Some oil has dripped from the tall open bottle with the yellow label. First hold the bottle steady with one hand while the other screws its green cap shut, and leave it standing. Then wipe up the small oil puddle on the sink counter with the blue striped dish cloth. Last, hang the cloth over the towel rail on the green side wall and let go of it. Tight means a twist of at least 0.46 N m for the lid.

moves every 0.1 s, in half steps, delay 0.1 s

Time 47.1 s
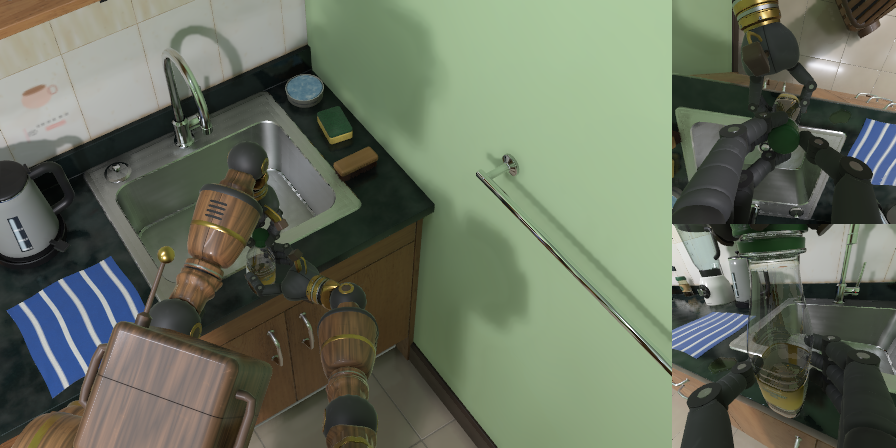C553 R451909530418521553554501584049t500467644i523532647m500534647r477534646e499868418 L453879529501600501420501440030t500524644i523495646m500477647r477503643e423840451

L501496498500512500500
L501498498500512500500
L500498500500512500500i500514492r500496502
L500498500500514500500
L500496500500514500500
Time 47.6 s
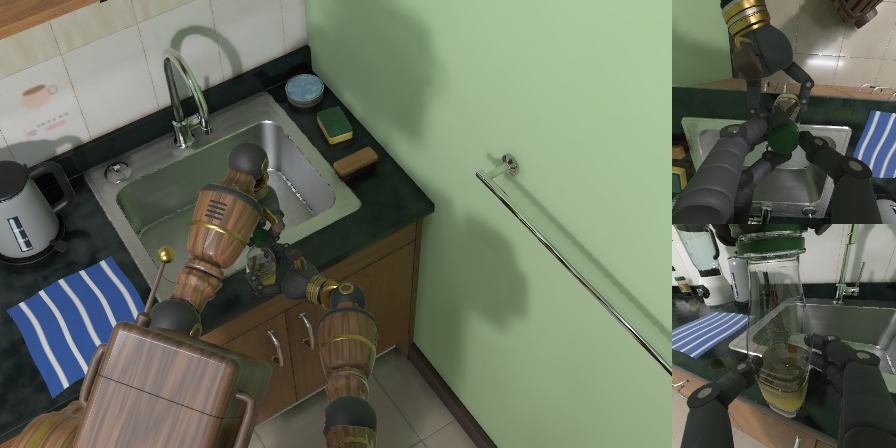C553 R451909530418521553555501584049t500467644i523531647m500534646r477534646e499868418 L453879529501600501415501448029t500524644i523495646m500477647r477504643e423840451

L499496497500512500500
L499496497500512500500i500516492m500525490r500494503
L500498500499514502500
L500496500499514502500
L501496498500514500500
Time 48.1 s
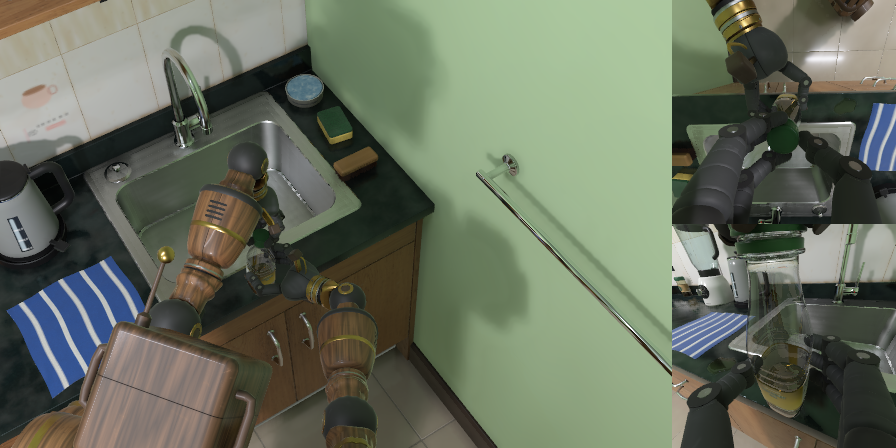C553 R451909530418521554555501583049t500466644i523531647m500533646r477533646e499869418 L453879529500600500410500456029t500523644i523494646m500476647r477504643e423840451

L501498498500512500500
L500498500500514500500i500517491r500492504
L500496500500514500500
R500498500500500500500 L501498498500498500500
Li500518490m500527489r500491504
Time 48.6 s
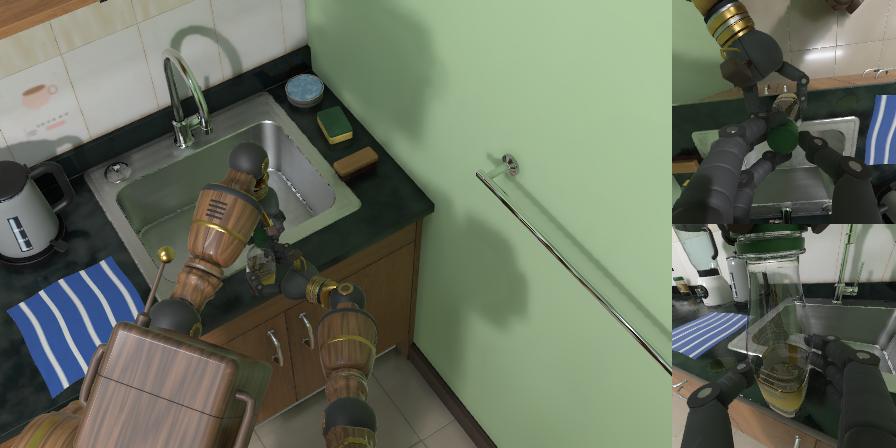C553 R451909531419521554555501583049t500466644i523531647m500533646r477533645e499869418 L453879529500600500407500463029t500523644i523494646m500476647r477504643e423840451

R500498496
hold
hold
Li500504498r500494504
Li500492500r500488504
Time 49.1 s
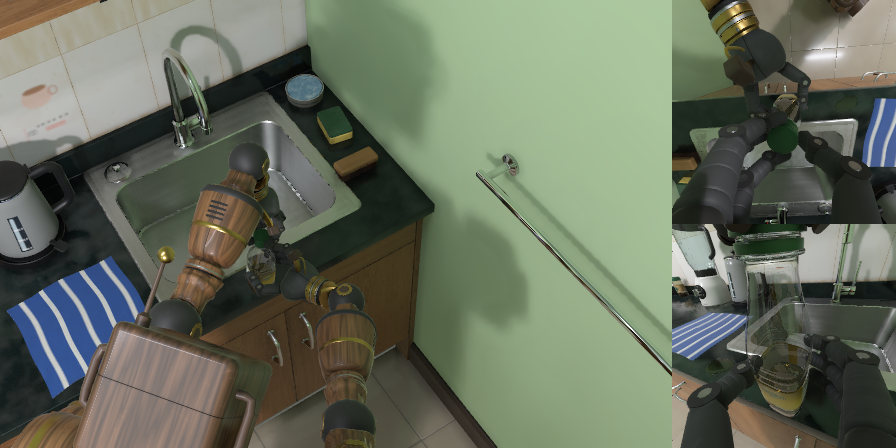C553 R451909531419522555557501582049t500466644i523531647m500533646r477533645e498870417 L453879529500600501409500460029t500523644i523494646m500476647r477503643e423840451

Li500493499
Lt500477490i500493499
L500498500500504500500t500480491i500493499m500531488r500487504
Li500492499m500532487r500485505
R499498497 Li500491500r500484506
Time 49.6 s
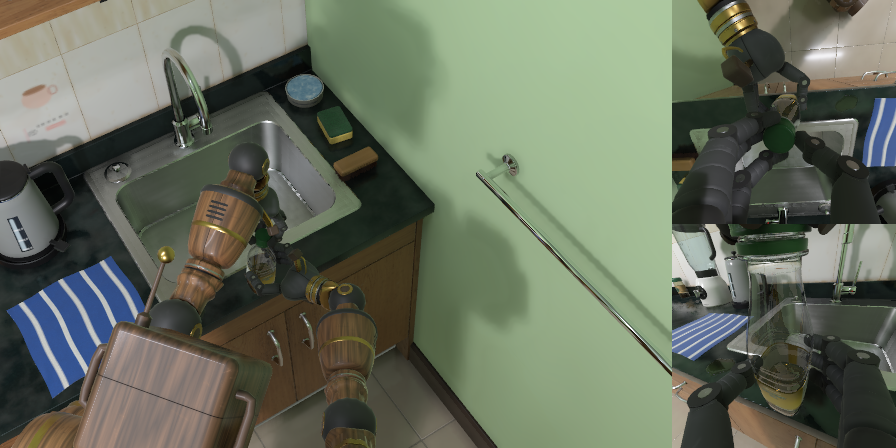C553 R451909531419521555556502583049t500467644i523531647m500533646r477533645e499869417 L453879529500600501408500460029t500519643i523486646m500472648r477500644e423840451

Li500488501r500483505
Li500485503r500487503
Li500489502r500489501
Lr500489500
Lr500489500
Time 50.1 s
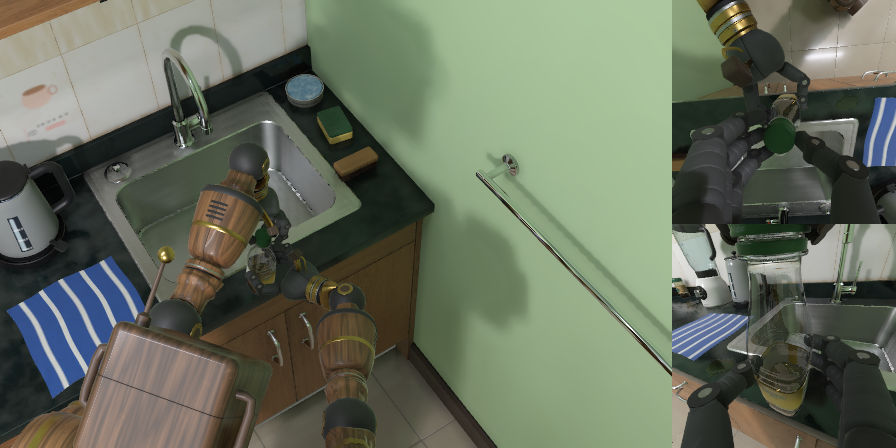C553 R451909531419521555556502583049t500467644i523531647m500533646r477533645e499869418 L453879529500600501408500460029t500520643i523470647m500473648r477482649e423840451

Lt500485494m500523492r500492501
Lt500495498i500501500m500509498r500502500
Lt500501500i500501500m500499500r500507500
Lt500502500i500498500m500498500r500505499
Lt500502500i500496500m500497500r500501500
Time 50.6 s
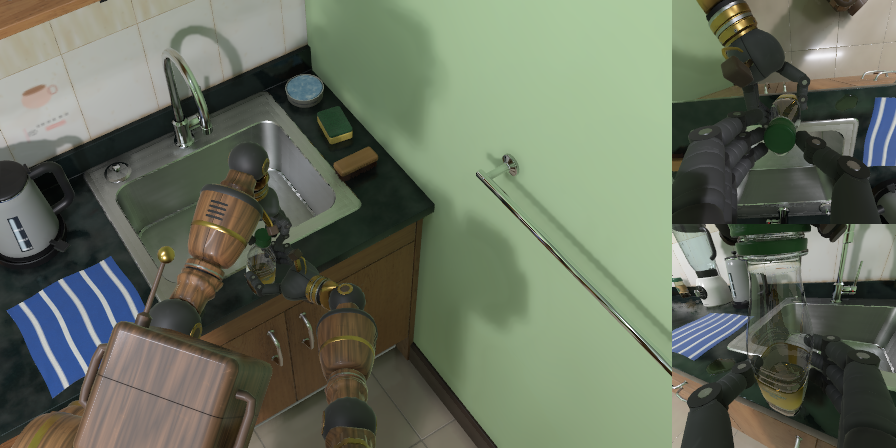C553 R451909531419521554556502583049t500467644i523531647m500533646r477533646e499869418 L453879529500600500408500461032t500521643i523468647m500472648r477476649e423840451

Lt500503500i500495500m500496500r500497500
Lt500511501i500493500m500493500r500486499
Lt500513501i500497499m500497499r500488498
Lt500510501i500501499r500491498
Lt500505501i500505499r500497499
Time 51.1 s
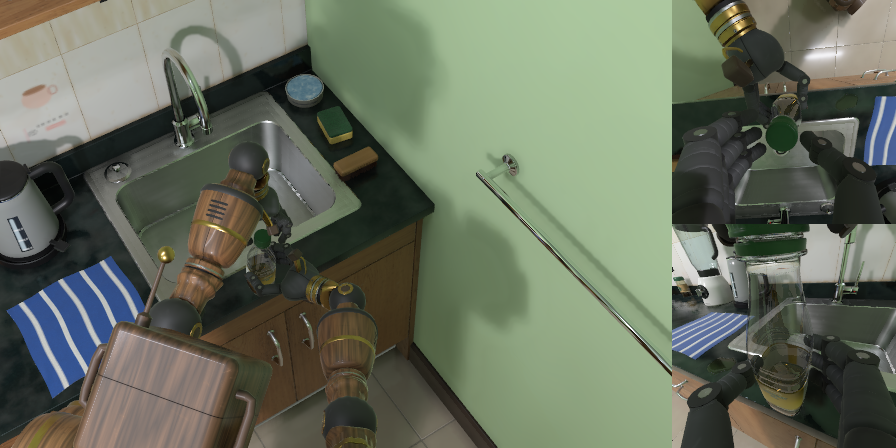C553 R451909530418521554555501583049t500467644i523531647m500533646r477533646e499869418 L453879529500600500408500461046t500530644i523462647m500466648r477470648e423840451

hold
hold
R500502500500502500500 L499486497500498500500t500505500i500496500m500495500r500495500
R500504500 L499474497500496500500i500496500
R500504500500502500500 L499462497506496496500
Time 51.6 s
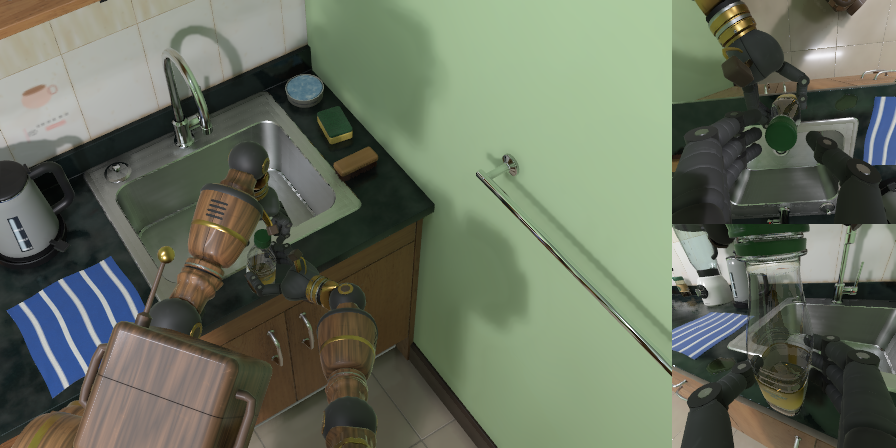C553 R451909531419521554556501583049t500467644i523531647m500533646r477533646e499869418 L453878529500600500408500461051t500535645i523466646m500466647r477466647e423839451

R500504500 L494460498509496493500
R498504499 L473478502507484492500
R500502500 L445496508504466491500
L406508508501442487500
L377516505502424486500
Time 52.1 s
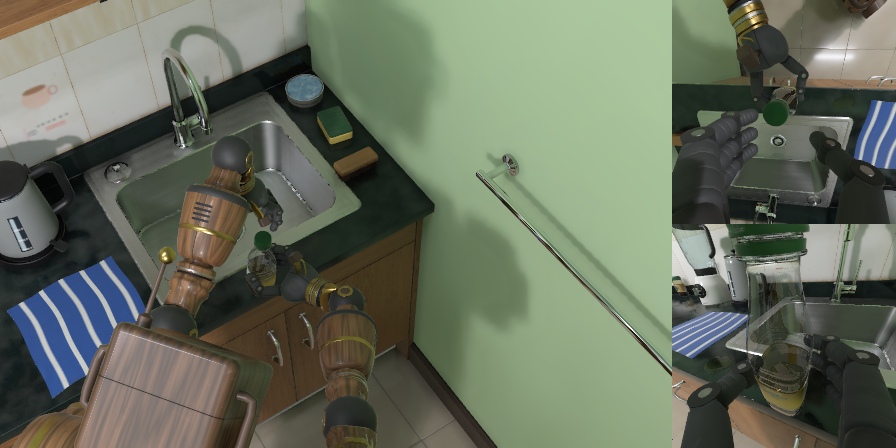C553 R451911531419521555556501583049t500467644i523531647m500533646r477533646e499868418 L447871530506600507415508448059t500539645i523463646m500462647r477462647e419845451

L362548490502416486500
L362578473503414486500
Rt500527492i500486496r500483497 L372588459504418489500
L386580452504422489500
L403560446504426491500
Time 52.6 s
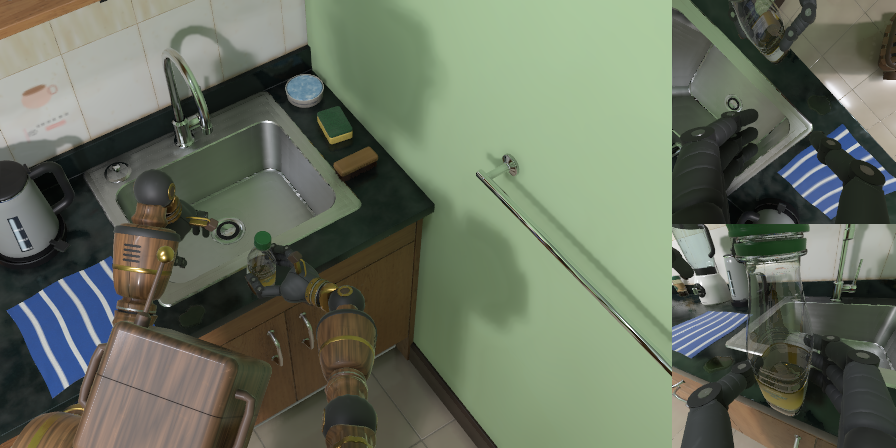C553 R451911531419521555556501583049t500467644i523531647m500533646r477534646e499868418 L412886526510598517477519404060t500539645i523462646m500462647r477462647e393871442

R499496497 L417538443502428490500
R496486488500494500500 L434522445502430490500
R492480477502488501500 L447512449500432489500
R486478481502488501500 L461506456501432487500
R477482493502492501500 L473502465500432485500
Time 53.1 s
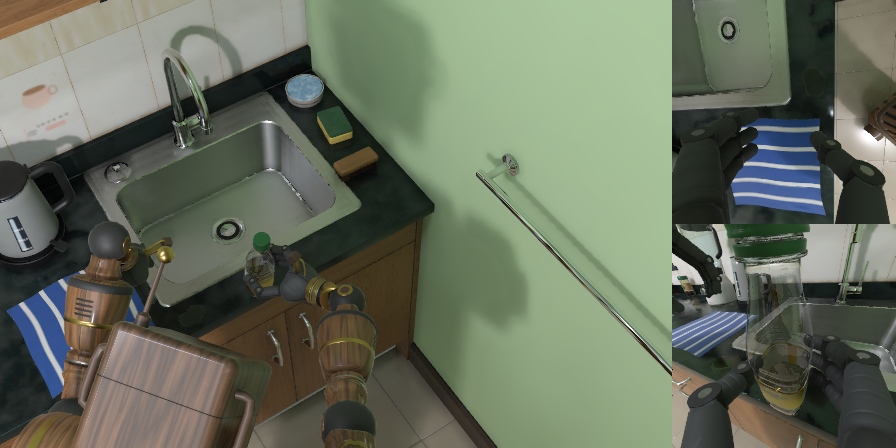C553 R450909528417521552553500585049t500467644i523531646m500533646r477534646e499871416 L390897511506597525545520413060t500539645i523462646m500462647r477462647e370885425

R478494502 L482502475498432484500
R480506507500502500500 L491500486497430481500
R486512509500506500500 L497500492497430481500
R489512506500506500500 L499498497499436482500
R494508504 L500498500499450487500
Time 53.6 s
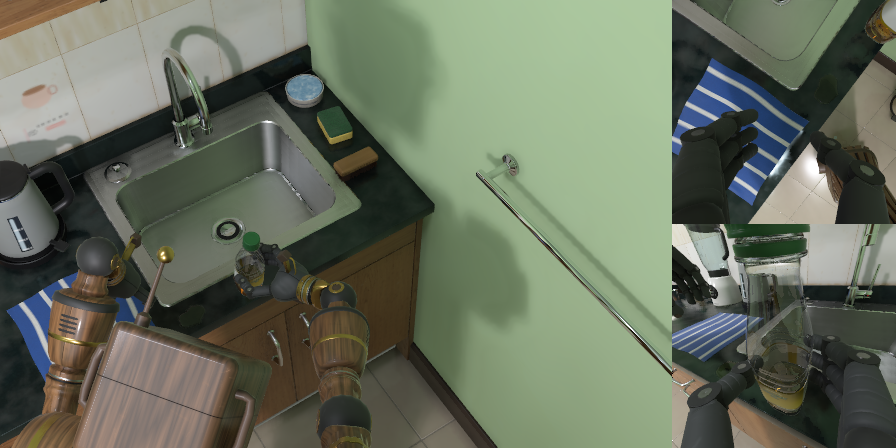C553 R444908529416521550552500586049t500467644i523531646m500533646r477534646e497868418 L385897505503596527591508460060t500539645i523462646m500462647r477462647e363887420

L500498500497466490500
L503500499498482495500
hold
hold
R501498498
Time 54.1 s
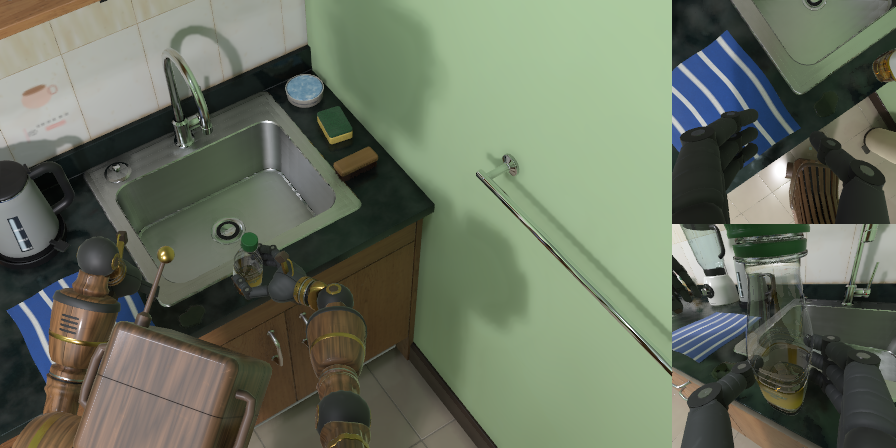C553 R444909529417521552553500585049t500467644i523531646m500533646r477534646e496866419 L386897505503596527599500487060t500539645i523462646m500462647r477462647e364887420

hold
hold
R500498500498500499500
R497502501495500491500
R495504502493500484500
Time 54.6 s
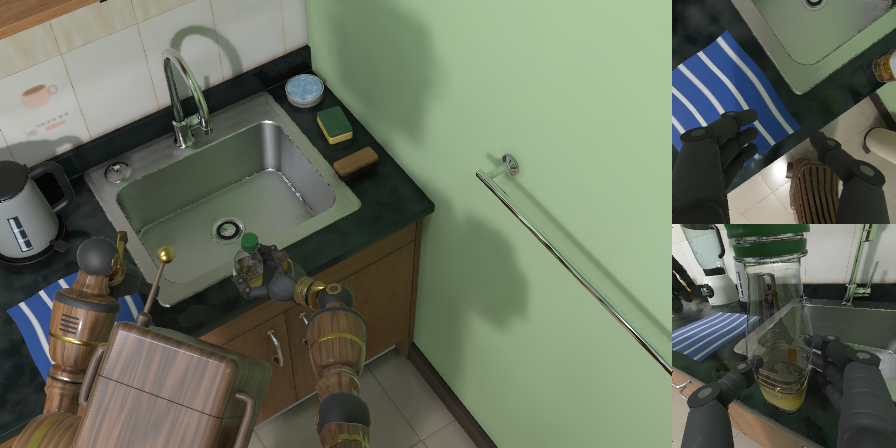C553 R444910529417521551553500585049t500467644i523531646m500533646r477534646e496867419 L386897505503596527599500487060t500539645i523462646m500462647r477462647e364887420

R492504503490500481500 L498498499
R494502504490502483500
R497504503494502489500
R498508499
R500506500
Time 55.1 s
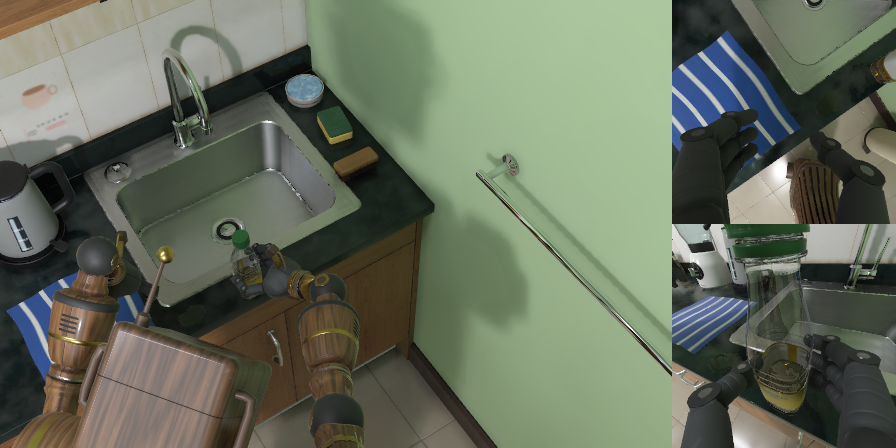C553 R442912530421537550553499585049t500467644i523531646m500533646r477534646e493867419 L385897505503596527599500487060t500539645i523462646m500462647r477462647e363887420

R500506500
R501506498
R501506498
hold
hold
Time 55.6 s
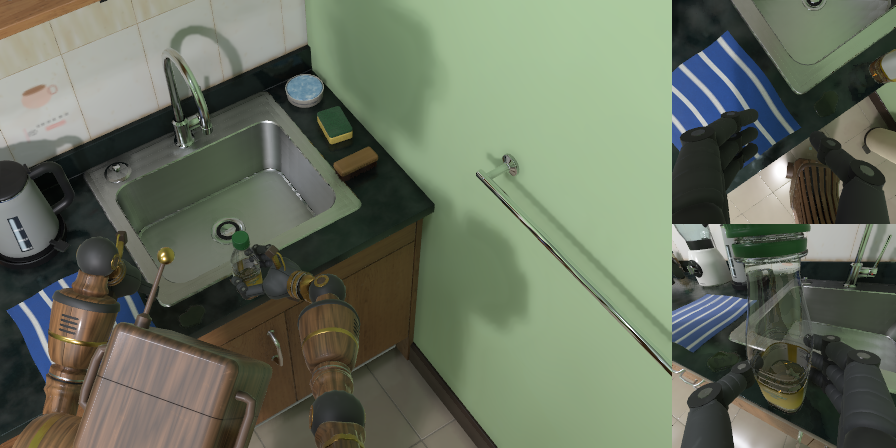C553 R442912530421537550553499585049t500467644i523531646m500533646r477533646e494866419 L385897505503596527599500487060t500539645i523462646m500462647r477462647e363887420

Rt500522494i500492498m500484496r500488498
Rt500517498i500498501m500492500r500495501
Rt500497505i500524504m500507503r500524503
Rt500472505i500556493m500524503r500546497
Rt500459500i500558489m500537499r500557488
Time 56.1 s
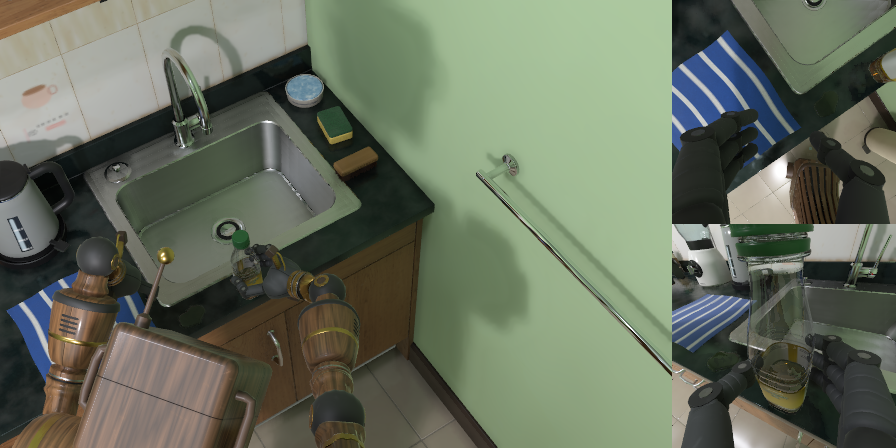C553 R442912530421537550553499585051t500467645i523535648m500536648r477538648e494866419 L385897505503596527599500487060t500539645i523462646m500462647r477462647e363887420

Rt500462497i500544484r500548481
Rm500520496r500523488
Ri500509493r500513491
Rm500503499r500507494
R503498499t500497499
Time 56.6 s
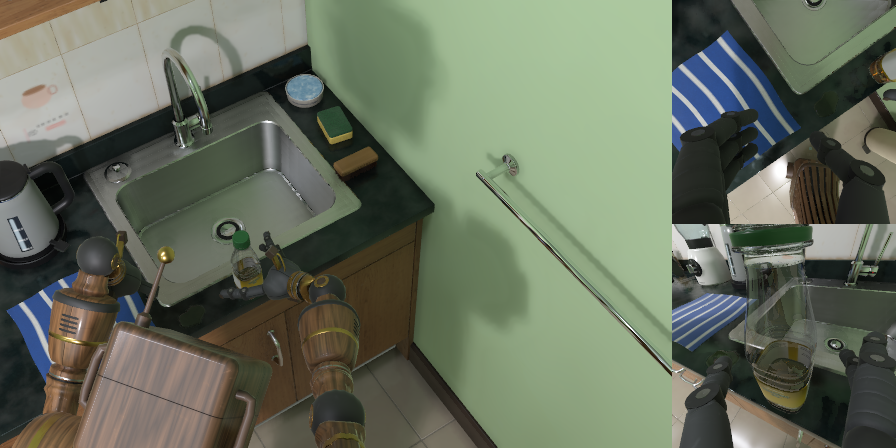C553 R442913530422537550553499585126t500427646i523593637m500573647r477597634e494866419 L386897505503596527599500487060t500539645i523462646m500462647r477462647e363887420

R517490490i500505496
R538480476499498502500
R553470465i500504497
R561462462502500501500i500504497
R566452464500502500500i500504496
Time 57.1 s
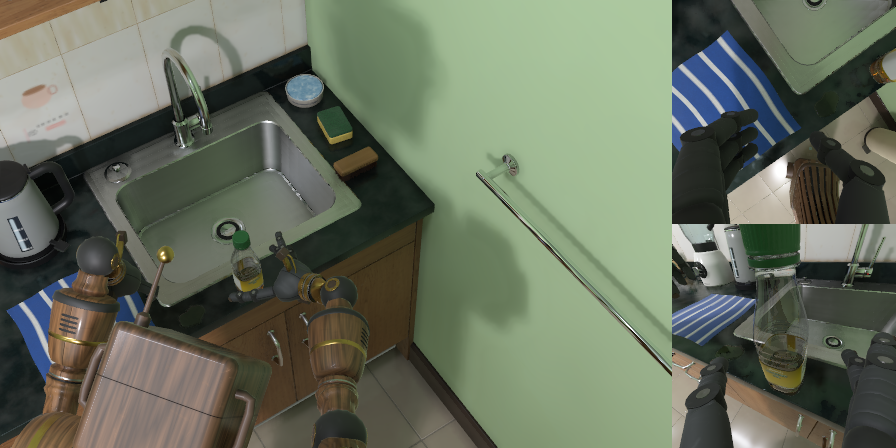C553 R450909526421537549553500585126t500424645i523598634m500574646r477602629e495875412 L385897505503596527599500487060t500539645i523462646m500462647r477462647e363887420

R567436469498506499500i500504496
R564420476499508497500
R558412484497510497500i500502498
R554408489496510499500
R553406491496510499500
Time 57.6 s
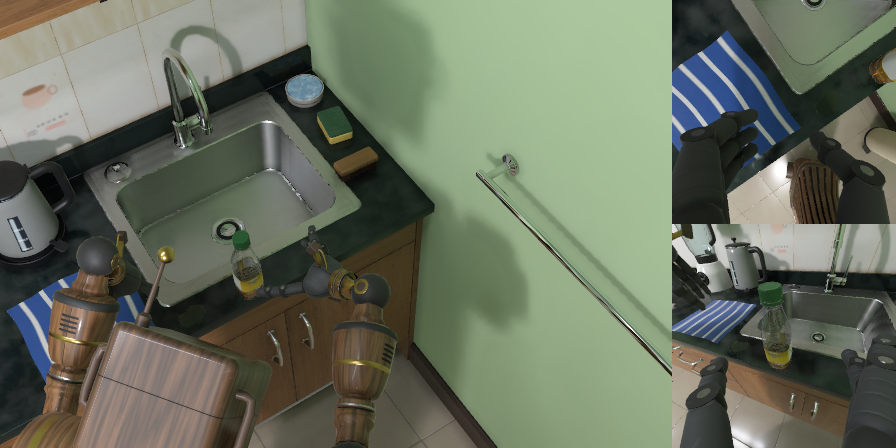C553 R468891518426539554559500581126t500424645i523599633m500574646r477602629e499884403 L386897505503596527599500487060t500539645i523462646m500462647r477462647e363887420

R551406490497510497500
R554408489497512497500i500503498
R552410489497512497500
R551410490495510496500i500504496
R547418491497510497500i500504496
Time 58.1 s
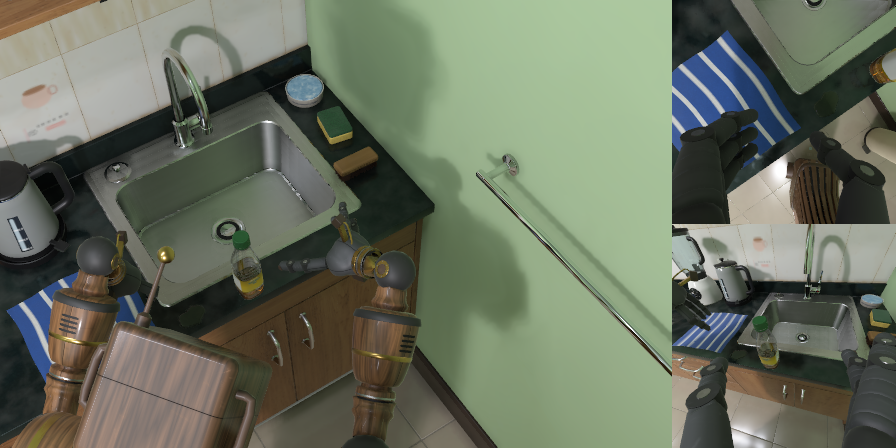C553 R483865515433543561567500574126t500424645i523599633m500574646r477602629e507882406 L386897505503596527599500487060t500539645i523462646m500462647r477462647e363887420

R542428491497510497500
R533442494497506497500
R526454495499504497500
R514472497500504500500
R505488498
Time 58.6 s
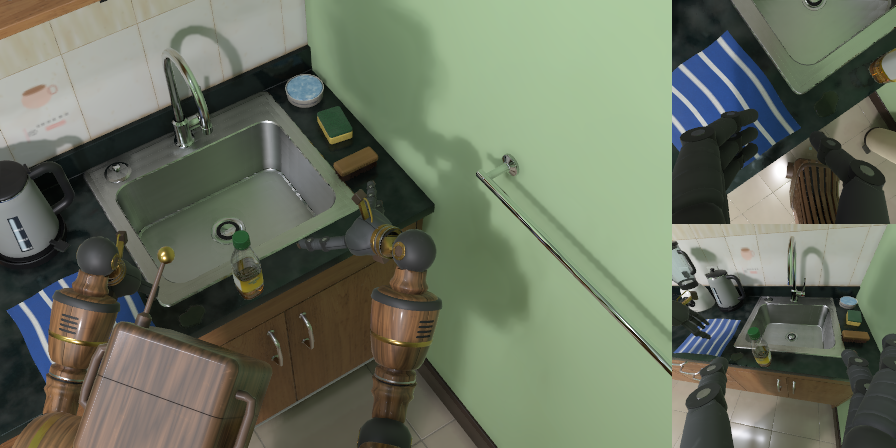C553 R493847513439547564573500569126t500424645i523603629m500574646r477602629e515875412 L386897505503596527599500487060t500539645i523462646m500462647r477462647e363887420

hold
hold
L495518496496502500500
L488540493487504501500
R500500500 L484556491481506503500
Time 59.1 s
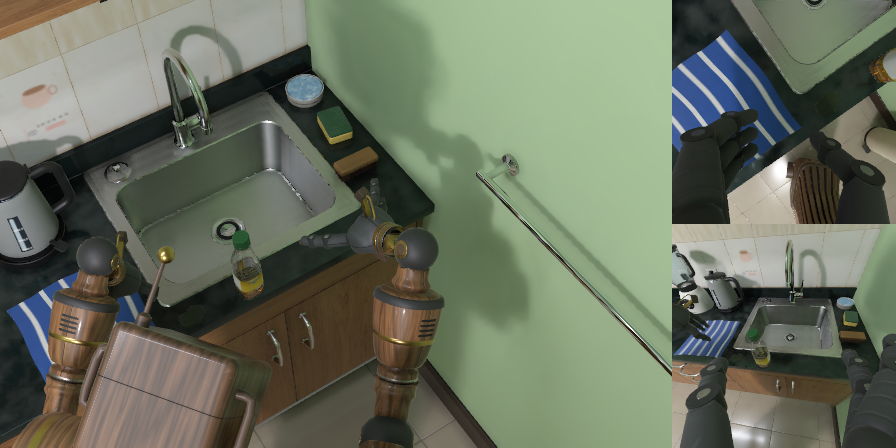C553 R494846513440547565573500568126t500424645i523603629m500574646r477602629e515875412 L385899505503597525599500486060t500539645i523462646m500462647r477462647e363887420

L481562493481506503500
L488558493483504504500
L493550495484504507500
L496546499488502508500
L500544500492500510500
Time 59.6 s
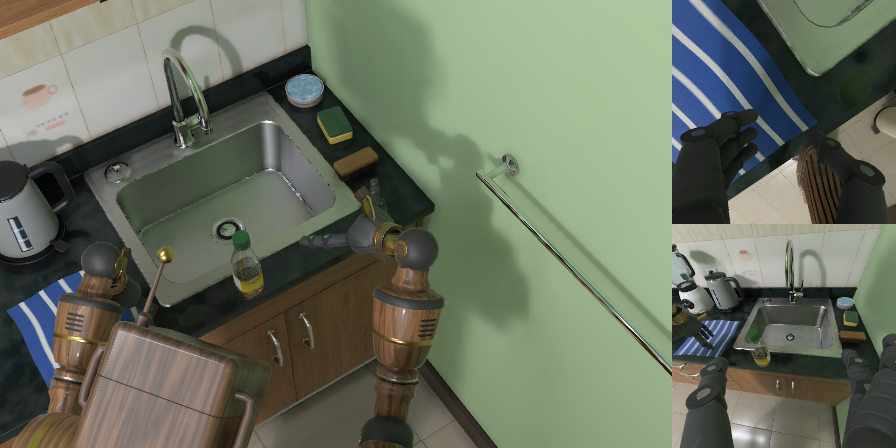C553 R494846513440547565573500568126t500424645i523603629m500574646r477602629e515875412 L381914503500600508598501481060t500539645i523462646m500462647r477462647e366888420

L500538500493500508500
L502528501493500506500
L500514500
L501504498
hold
